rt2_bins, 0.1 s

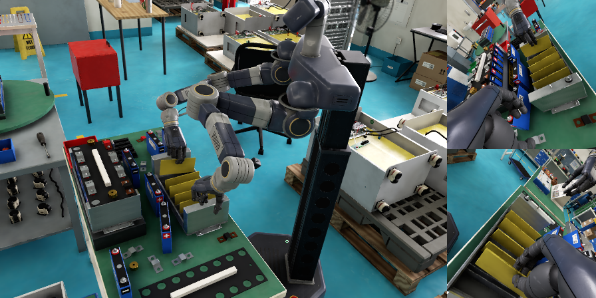R 486 57 125, 5 6 -100, -50 87 3, 0, tips 15 39 124, 23 54 126, 6 53 124, -10 42 57, -22 41 52. L 334 408 218, 0 0 -100, -71 71 0, 40, tips 15 -19 124, 24 -74 126, 6 -74 125, -10 -40 66, -21 -39 59. Base. Camera 290 1222 962, 1 -83 -55, -100 -5 6

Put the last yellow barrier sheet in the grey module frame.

0 128 128 127 129 129 129 255 128 128 128 128 128 128 128 128 128 128 128 128 128 128 128 128 128 128 128 128 128 148 128 128 128 128 128 128 128 128 128 128 128 128 128 128 128 128 128 128
